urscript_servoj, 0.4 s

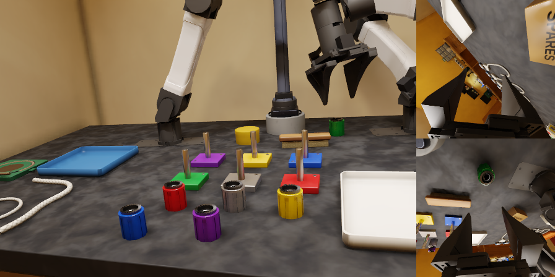R joints 84 25 78 63 102 58, 108 119 100, 24 21 -95, -42 90 10, 65. L joints -24 -56 156 27 65 25, 282 304 102, 83 -8 -55, -30 76 -57, 75. Camera 986 14 248, -94 -22 -25, -20 98 -10
servoj([1.4574, 0.4378, 1.3624, 1.0947, 1.7863, 1.0078]) # right
rq_move(34) # right
servoj([-0.4265, -0.9730, 2.7250, 0.4759, 1.1378, 0.4408]) # left
rq_move(0) # left

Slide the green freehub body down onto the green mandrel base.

servoj([1.6007, 0.5166, 1.3146, 1.1510, 1.8056, 1.1219]) # right
